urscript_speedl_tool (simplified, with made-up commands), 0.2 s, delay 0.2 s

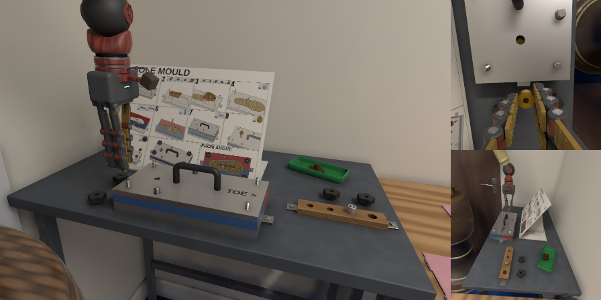R -213 227 546, -1 100 1, -28 1 -96, 20. Camera 320, 1 35 94, 100 -3 0

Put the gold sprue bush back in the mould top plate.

speedl(in_tool([0.127, -0.005, 0.018, 0.00, 0.00, 0.00]), a=5)
rq_move(224)
